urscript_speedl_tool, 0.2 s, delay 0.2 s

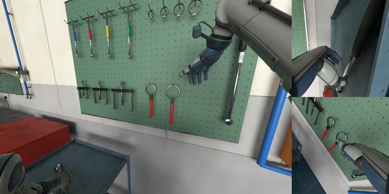R 204 33 386, 0 100 0, -1 0 100, 0, tips 64 96 80, 23 89 110, 4 92 116, -14 87 111, -33 77 96. L -485 614 443, -47 74 49, -69 4 -72, 50, tips 15 -15 122, 21 -80 123, 4 -80 123, -13 -81 119, -28 -82 106. Camera 1460, 0 21 98, 100 0 0

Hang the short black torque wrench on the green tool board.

speedl(in_tool([0.000, 0.000, 0.000, 0.00, 0.00, 0.00]), a=5) # right
rq_move(255) # right
set_thumb([0.000, 0.000, 0.000]) # right
set_index([0.000, 0.000, 0.000]) # right
set_middle([0.000, 0.000, 0.000]) # right
set_ring([0.000, 0.000, 0.000]) # right
set_little([0.000, 0.000, 0.000]) # right
speedl(in_tool([0.009, 0.003, 0.012, 0.00, 0.00, 0.00]), a=5) # left
rq_move(119) # left
set_thumb([0.000, 0.000, 0.000]) # left
set_index([0.000, 0.000, 0.000]) # left
set_middle([0.000, 0.000, 0.000]) # left
set_ring([0.000, 0.000, 0.000]) # left
set_little([0.000, 0.000, 0.000]) # left
